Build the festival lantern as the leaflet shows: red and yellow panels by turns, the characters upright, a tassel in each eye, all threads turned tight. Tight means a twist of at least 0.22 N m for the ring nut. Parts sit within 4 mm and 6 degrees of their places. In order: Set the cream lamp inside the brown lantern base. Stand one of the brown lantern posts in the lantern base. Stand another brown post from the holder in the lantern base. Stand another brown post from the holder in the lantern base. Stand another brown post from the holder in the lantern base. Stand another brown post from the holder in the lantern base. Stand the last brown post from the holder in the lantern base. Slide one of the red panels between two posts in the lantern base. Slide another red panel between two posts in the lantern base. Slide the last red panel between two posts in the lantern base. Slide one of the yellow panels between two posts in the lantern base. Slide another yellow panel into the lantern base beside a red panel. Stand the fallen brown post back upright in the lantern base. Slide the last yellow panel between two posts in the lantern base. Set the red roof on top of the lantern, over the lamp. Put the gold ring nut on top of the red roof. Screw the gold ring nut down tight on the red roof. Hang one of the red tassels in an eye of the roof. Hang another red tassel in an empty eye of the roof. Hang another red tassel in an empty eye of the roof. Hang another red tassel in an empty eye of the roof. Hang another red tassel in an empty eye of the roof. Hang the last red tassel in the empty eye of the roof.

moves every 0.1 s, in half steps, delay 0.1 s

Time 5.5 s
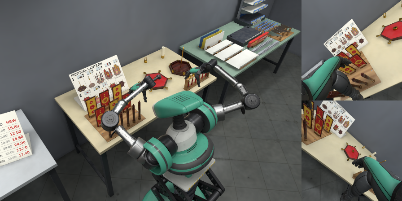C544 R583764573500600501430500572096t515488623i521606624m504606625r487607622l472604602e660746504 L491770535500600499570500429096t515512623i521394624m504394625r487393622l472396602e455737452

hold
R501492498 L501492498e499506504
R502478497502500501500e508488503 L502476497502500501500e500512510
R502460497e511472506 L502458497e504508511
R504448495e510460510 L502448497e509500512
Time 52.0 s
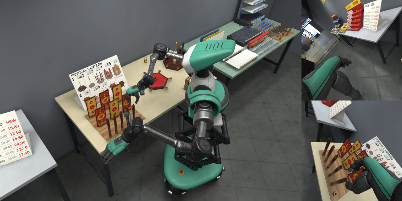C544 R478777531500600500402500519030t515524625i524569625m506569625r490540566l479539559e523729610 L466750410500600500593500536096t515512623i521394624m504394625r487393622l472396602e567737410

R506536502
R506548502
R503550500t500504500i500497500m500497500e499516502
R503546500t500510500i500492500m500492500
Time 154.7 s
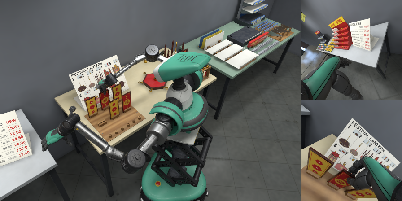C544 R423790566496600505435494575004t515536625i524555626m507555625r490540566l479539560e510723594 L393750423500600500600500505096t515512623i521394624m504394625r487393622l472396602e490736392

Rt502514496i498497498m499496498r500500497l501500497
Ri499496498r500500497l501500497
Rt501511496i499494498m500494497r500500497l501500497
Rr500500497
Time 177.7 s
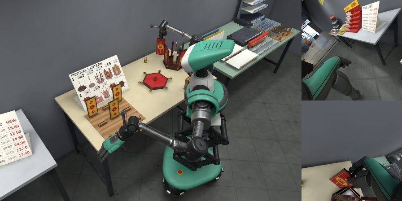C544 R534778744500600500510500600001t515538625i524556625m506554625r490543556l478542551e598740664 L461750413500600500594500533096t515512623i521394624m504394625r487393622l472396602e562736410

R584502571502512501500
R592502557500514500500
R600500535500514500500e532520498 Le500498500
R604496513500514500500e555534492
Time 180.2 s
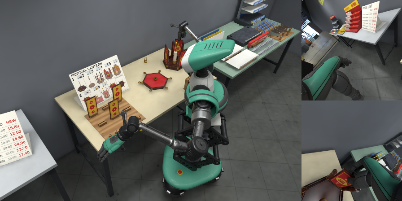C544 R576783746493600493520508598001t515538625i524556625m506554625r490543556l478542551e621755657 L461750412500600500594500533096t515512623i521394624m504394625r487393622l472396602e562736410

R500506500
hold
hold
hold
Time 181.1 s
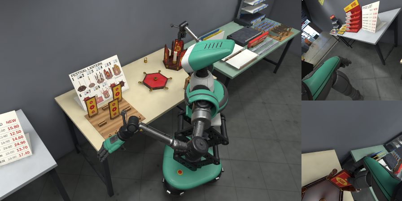C544 R576783746493599493520509598001t515538625i523555625m506554625r490543556l478542551e621755657 L461750413500600500594500533096t515512623i521394624m504394625r487393622l472396602e562736410

R500502500500500497500
R497504500
R494504498502500497500
R489506494504500495500
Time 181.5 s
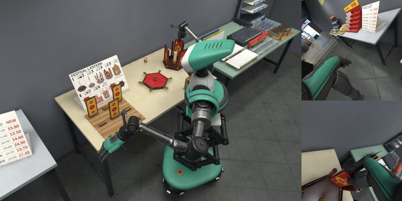C544 R576784746495600492520509598001t515538625i524555625m506554625r490543556l478542551e621755657 L461750412500600500594500533096t515512623i521394624m504394625r487393622l472396602e562736410

R486506492505500494500
R487506487508500493500
R493504487508500496500
R497502490506500499500
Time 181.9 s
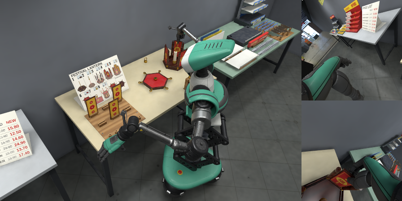C544 R574785745499600496520504598001t515538625i524555625m506554625r490543556l478542551e622755657 L461750412500600500594500533096t515512623i521394624m504394625r487393622l472396602e562736410

hold
hold
hold
R500506500
R500512500
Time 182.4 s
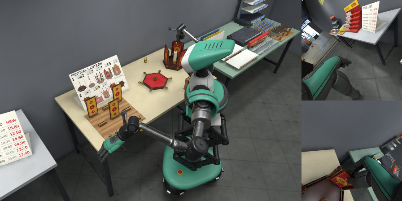C544 R574786744499600499520501598001t515538625i524555625m506554625r490543556l478542551e623756656 L461750412500600500594500533096t515512623i521394624m504394625r487393622l472396602e562736410

R500512500
R500508500t500509497i499496498m500494497
Rt500503499i500499499m500498499
Rt500499500i500501500m500501500
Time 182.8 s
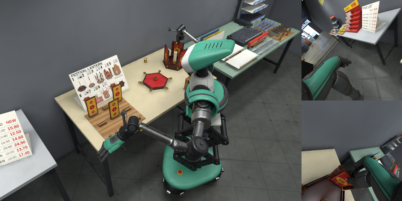C544 R573788744499600499520501598001t515538625i523555625m506554625r490543556l478542551e624756656 L461750412500600500594500533096t515512623i521394624m504394625r487393622l472396602e562736410

Rt500499500i500501500m500502500
Rt500499500i500502500m500502500
Rt500498500i500503500m500502500
Rt500495499i500506500m500505500r500499501l500499501
Rt500492499i500507500m500508500r500500503l500499504
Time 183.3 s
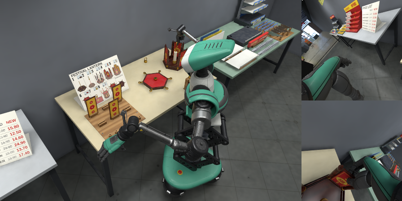C544 R573788744499600499520501598008t515535625i524559625m506557625r490543556l478542551e624756656 L461750412500600500594500533096t515512623i521394624m504394625r487393622l472396602e562736410

Rt500494499r500498506l500499503
Rt500497500r500499503l501499505
Rr500497504l501499504
Rr500498503l501499504
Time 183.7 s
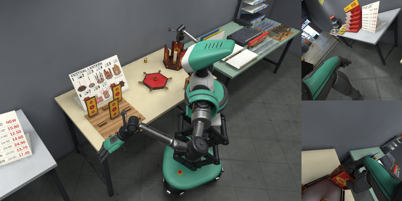C544 R573788744499600499520501598021t515529624i524565625m506564625r490541561l478540556e624756656 L461750412500600500594500533096t515512623i521394624m504394625r487393622l472396602e562736410

Rr500499503l500500502
Rr500500502
R500494500l500500501
R497466498r500501501e492500504
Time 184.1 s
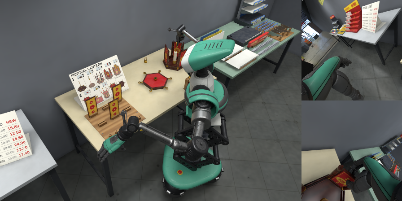C544 R573788744499600499520501598021t515529624i524565625m506564625r490539565l478539559e624756656 L461750412500600500594500533096t515512623i521394624m504394625r487393622l472396602e562736410

R489438491501498498500r500501501
R458438472501494498500
R430456450500488500500
R418474433500486500500
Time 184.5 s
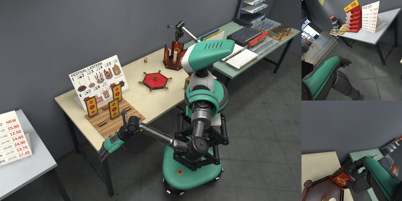C544 R570778741500600499518501598021t515529624i524565625m506564625r490540566l478539560e622755657 L461750413500600500594500533096t515512623i521394624m504394625r487393622l472396602e562736410

R421486423500486500500e493500502
R423492417500486500500e490504503
R426496413500484500500
R430498412500484500500
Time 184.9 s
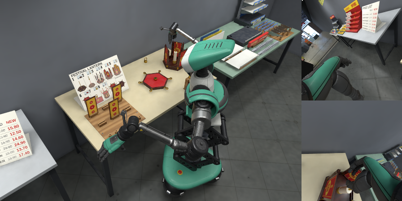C544 R551774724500600501507499600021t515529624i524565625m506564625r490540566l478539560e620754658 L461750412500600500594500533096t515512623i521394624m504394625r487393622l472396602e562736410

R431498410500486500500
R431500410500486500500
R431500410498486499500e473488512
R432500411497486500500e467488512
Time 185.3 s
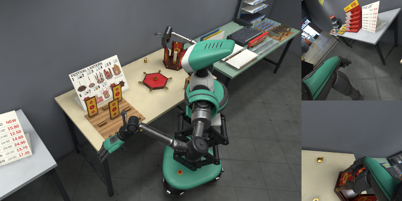C544 R536774705500600502496498600021t515529624i524565625m506564625r490540566l478539560e617752659 L461750412500600500594500533096t515512623i521394624m504394625r487393622l472396602e562736410

R434498410499486502500
R434498410500486500500
R434500410500484500500
R432500411500484500500
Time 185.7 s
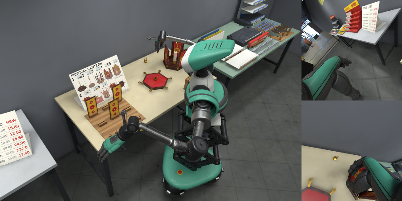C544 R521774686500600502486498599021t515529624i524565625m506564625r490540566l478539560e609748662 L461750412500600500594500533096t515512623i521394624m504394625r487393622l472396602e562736410

R432500411500486500500
R432500411500486500500
R434498412500486500500
R435498411500486500500
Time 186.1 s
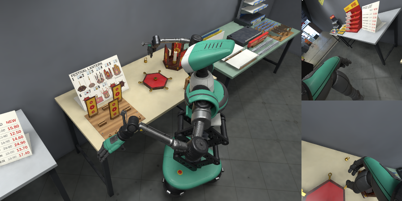C544 R506774667500600503475497597021t515529624i524565625m506564625r490540566l478539560e597739664 L461750412500600500594500533096t515512623i521394624m504394625r487393622l472396602e562736410

R435496411499486502500e423450491 Le502500501
R435496411499486502500
R434494412500486500500
R435500411500486500500
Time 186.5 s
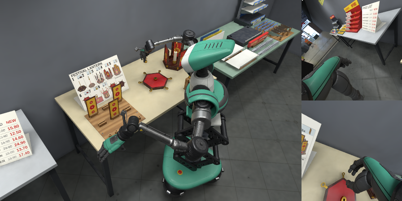C544 R492773648499600503465497594021t515529624i524565625m506564625r490540566l478539560e580729663 L461750412500600500594500533096t515512623i521394624m504394625r487393622l472396602e562736410

R434496410502486501500
R435496411502486501500e421466458
R435496411500486500500
R435496411499486502500
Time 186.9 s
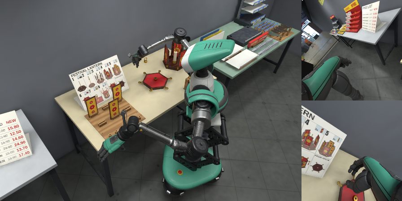C544 R477773629499600504456496590021t515529624i524565625m506564625r490540566l478539560e562722655 L461750412500600500594500533096t515512623i521394624m504394625r487393622l472396602e562736410

R434496410500484503500
R434498410502484501500e430486437
R434498410502486501500e432490431
R434500410500486503500e440492430
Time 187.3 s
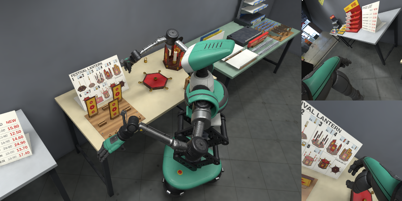C544 R463773610498600504446496584021t515529624i524565625m506564625r490540566l478539560e546718643 L461750413500600500594500533096t515512623i521394624m504394625r487393622l472396602e562736410

R435506411500486503500e441502426
R436512414500486503500e445508424
R439522419500486503500e453514424
R453532437500488503500
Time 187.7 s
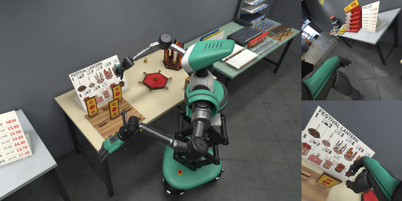C544 R449775591497600504438495579021t515529624i524565625m506564625r490540566l478539560e533718627 L461750412500600500594500533096t515512623i521394624m504394625r487393622l472396602e562736410

R470536461500492503500
R487530484
R497516498
R500506503
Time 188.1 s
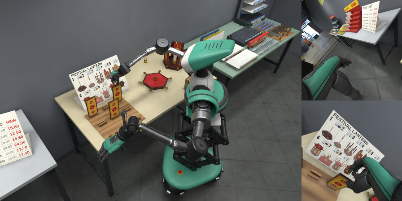C544 R443781583496600505435494575021t515529624i524565625m506564625r490540566l478539560e527722617 L461750412500600500594500533096t515512623i521394624m504394625r487393622l472396602e562736410

hold
hold
hold
R503514505
R504530508
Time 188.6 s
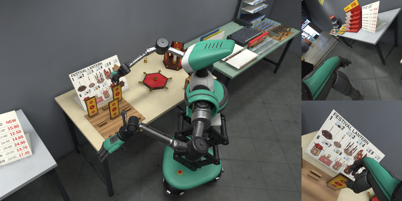C544 R443782583496600505435494575021t515529624i524565625m506564625r490540566l478539560e527722618 L461750412500600500594500533096t515512623i521394624m504394625r487393622l472396602e562736410

R505540507
R503536502
R500520500
R500506500
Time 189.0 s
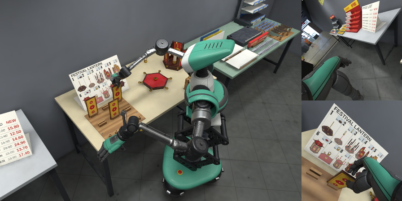C544 R444789585496600505435494575021t515529624i524565625m506564625r490540566l478539560e527726619 L461750412500600500594500533096t515512623i521394624m504394625r487393622l472396602e562736410

hold
Rt500503500i500498500m501497500
Rt500505500i500496500m501495500
Rm500495500
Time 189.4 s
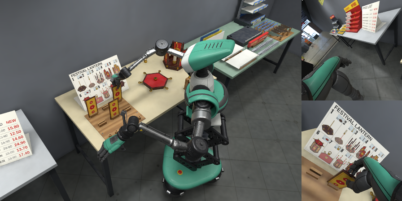C544 R444790585496600505435494575018t515530624i524564625m506563625r490540566l478539560e527726619 L461750412500600500594500533096t515512623i521394624m504394625r487393622l472396602e562736410

Rt500504500i500496500m500495500
Rt500504500i500496500m500495500
Rt500504500i500496500m500495500
Rt500504500i500496500m500494500
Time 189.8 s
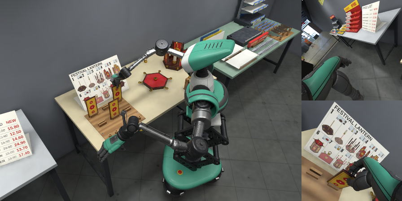C544 R444790585496600505435494575007t515535624i524559625m507556626r490540566l478539560e527726619 L461750412500600500594500533096t515512623i521394624m504394625r487393622l472396602e562736410

Rt500501500i500496500m500497500
Rt500499500i500496500m500500499
Ri500495500
Rt500503499i500499500m500497499
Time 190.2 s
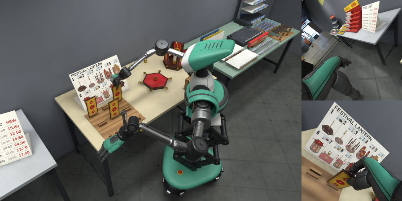C544 R444790585496600505435494575004t515535625i524555625m507554626r490540566l478539560e527726619 L461750412500600500594500533096t515512623i521394624m504394625r487393622l472396602e562736410

Rt500509498i499499499m499495499r500500499l500500499
Rt501513496i499498498m499494498r500500497l501500497
Rt501514496i499496498m499493497
Rt501512496i499495498r500500497l501501497
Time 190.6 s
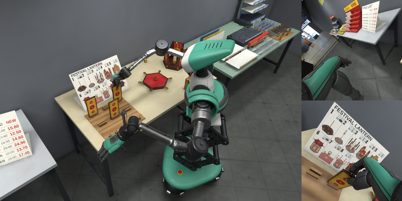C544 R444790585496600505435494575002t515537624i524554625m506553626r490540564l479539558e527726619 L461750412500600500594500533096t515512623i521394624m504394625r487393622l472396602e562736410

Rr500500497
Rr500500497l500500498
Rr500500497l500500498
hold
R500496500r500501497l500501498
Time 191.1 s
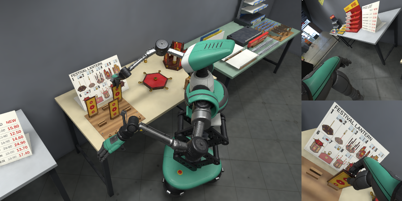C544 R444790585496600505435494575001t515537624i524554625m506553626r490540560l479540555e527726619 L461750412500600500594500533096t515512623i521394624m504394625r487393622l472396602e562736410

R500472500
R503448502e508472503
R518442522500506500500m500492496r499501499l500501498
R535452546498514499500
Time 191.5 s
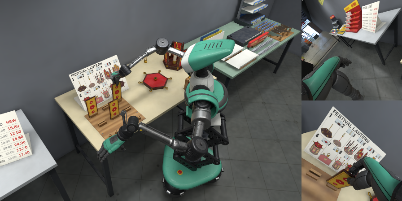C544 R444783585496600505435494576001t515537624i524554625m506553626r490541557l479541552e527724619 L461750412500600500594500533096t515512623i521394624m504394625r487393622l472396602e562736410

R552468569498520499500
R564482584500524497500r500501499
R570492588500526497500e550488570 Le500502500
R570498588500526497500e555490566
